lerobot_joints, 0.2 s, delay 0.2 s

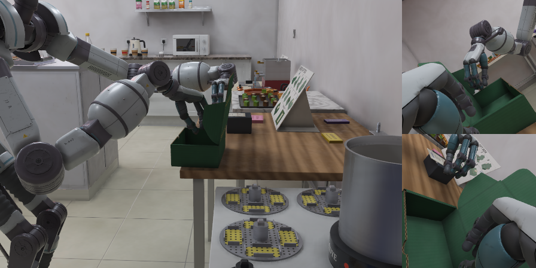R joints 60 28 -35 118 31 -73 1, 723 -39 171, 32 -1 -95, 68 69 22, 16, tips 21 40 153, 30 76 155, 6 76 155. L joints 80 39 -41 66 126 -86 -83, 785 214 186, -5 -56 -82, 10 82 -57, 20, tips 21 -38 153, 30 -78 155, 6 -79 154. Torso joints 427. Base. Camera 798 -1400 492, -5 97 -25, 100 5 -1
{"right_j1.pos": 59.6, "right_j2.pos": 28.1, "right_j3.pos": -34.6, "right_j4.pos": 118.2, "right_j5.pos": 31.2, "right_j6.pos": -73.0, "right_j7.pos": 0.6, "right_grip.pos": 13, "right_thumb_x.pos": 21.5, "right_thumb_y.pos": 40.1, "right_thumb_z.pos": 153.0, "right_index_x.pos": 29.6, "right_index_y.pos": 76.5, "right_index_z.pos": 154.8, "right_middle_x.pos": 5.8, "right_middle_y.pos": 76.0, "right_middle_z.pos": 154.6, "left_j1.pos": 79.6, "left_j2.pos": 39.4, "left_j3.pos": -41.5, "left_j4.pos": 66.3, "left_j5.pos": 125.9, "left_j6.pos": -85.9, "left_j7.pos": -83.0, "left_grip.pos": 17, "left_thumb_x.pos": 21.5, "left_thumb_y.pos": -38.0, "left_thumb_z.pos": 153.1, "left_index_x.pos": 29.9, "left_index_y.pos": -78.2, "left_index_z.pos": 155.0, "left_middle_x.pos": 5.9, "left_middle_y.pos": -78.7, "left_middle_z.pos": 154.4, "t1.pos": 426.8, "forward.pos": 0.0, "left.pos": 0.0, "turn_left.pos": 0.0}

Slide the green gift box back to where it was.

{"right_j1.pos": 62.4, "right_j2.pos": 27.6, "right_j3.pos": -38.5, "right_j4.pos": 107.9, "right_j5.pos": 39.1, "right_j6.pos": -68.6, "right_j7.pos": -11.2, "right_grip.pos": 13, "right_thumb_x.pos": 21.6, "right_thumb_y.pos": 40.0, "right_thumb_z.pos": 153.3, "right_index_x.pos": 29.5, "right_index_y.pos": 77.2, "right_index_z.pos": 154.8, "right_middle_x.pos": 5.8, "right_middle_y.pos": 76.2, "right_middle_z.pos": 153.9, "left_j1.pos": 90.9, "left_j2.pos": 29.5, "left_j3.pos": -44.1, "left_j4.pos": 42.7, "left_j5.pos": 123.6, "left_j6.pos": -94.4, "left_j7.pos": -89.5, "left_grip.pos": 17, "left_thumb_x.pos": 21.4, "left_thumb_y.pos": -38.4, "left_thumb_z.pos": 153.7, "left_index_x.pos": 30.1, "left_index_y.pos": -77.9, "left_index_z.pos": 155.2, "left_middle_x.pos": 6.0, "left_middle_y.pos": -78.8, "left_middle_z.pos": 154.3, "t1.pos": 426.1, "forward.pos": -0.2, "left.pos": 0.0, "turn_left.pos": 0.0}
